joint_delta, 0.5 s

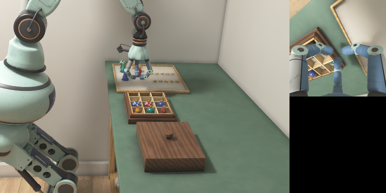R joints -2 19 118 -2 32 -27, 398 9 82, 0 -1 -100, 87 50 -1, 21, tips 0 -19 132, 16 10 133, -16 9 133. Torso joints 204. Base. Camera 186 -1569 660, 14 91 -38, 99 -13 7

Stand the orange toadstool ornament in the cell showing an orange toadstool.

R344540430463536683499t500500500i500500500m500500500 B500500500
